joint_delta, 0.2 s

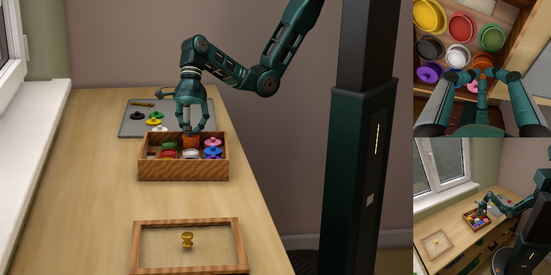R joints -66 25 102 31 -98 141, 208 434 83, 0 0 -100, 47 -88 0, 8, tips 0 -11 151, 11 7 151, -12 7 151. Torso joints 704. Base. Camera -879 1620 710, 61 -70 -37, -76 -65 0

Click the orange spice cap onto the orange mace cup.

R502493483504518490501t500519489i476485482m525486482 B500500500
